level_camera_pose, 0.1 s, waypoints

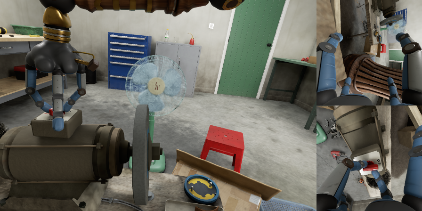R -271 209 472, -11 99 0, -88 -9 -47, 23, tips 0 -21 179, 147 0 157, 2 22 179, -143 0 161. L 222 292 -299, -12 47 87, -58 -75 32, 195, tips 0 110 179, 110 0 179, 0 -110 179, -110 0 179. Base. Camera 538, 3 36 93, 100 -9 0
R432552368489599500412491453023t500500500i500500500m500500500r500500500 L555573175488547587442425532195t500500500i500500500m500500500r500500500 B500500500

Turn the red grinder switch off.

R432551368490599500429493430020t500501499i499500500m501499500r496500496
